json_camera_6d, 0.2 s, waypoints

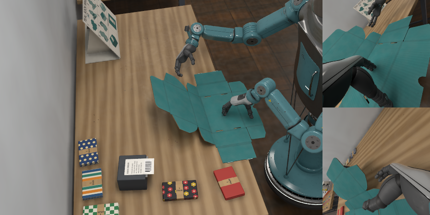R 119 -189 1923, 14 74 -65, -70 54 47, 73, tips 15 3 124, 21 90 125, 4 90 125. L 348 30 1804, 9 71 70, 94 17 -30, 96, tips 15 11 123, 21 -104 125, 4 -106 126. Base. Camera 2119, -7 -70 -71
{"right": {"position": [0.119, -0.189, 1.923], "rotation": [-0.702, -0.390, -0.596, -0.698, 0.543, 0.467], "gripper": 0.073, "thumb": [0.015, 0.003, 0.124], "index": [0.021, 0.090, 0.125], "middle": [0.004, 0.090, 0.125]}, "left": {"position": [0.348, 0.030, 1.804], "rotation": [0.331, -0.681, 0.653, 0.939, 0.170, -0.300], "gripper": 0.096, "thumb": [0.015, 0.011, 0.123], "index": [0.021, -0.104, 0.125], "middle": [0.004, -0.106, 0.126]}, "base": [0.000, 0.000, 0.000]}

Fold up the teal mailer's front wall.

{"right": {"position": [0.161, -0.202, 1.928], "rotation": [-0.500, -0.474, -0.725, -0.859, 0.377, 0.345], "gripper": 0.072, "thumb": [0.015, 0.003, 0.124], "index": [0.021, 0.090, 0.125], "middle": [0.004, 0.090, 0.125]}, "left": {"position": [0.341, 0.025, 1.799], "rotation": [0.453, -0.656, 0.604, 0.884, 0.244, -0.398], "gripper": 0.080, "thumb": [0.015, -0.001, 0.124], "index": [0.021, -0.092, 0.125], "middle": [0.004, -0.094, 0.125]}, "base": [0.000, 0.000, 0.000]}
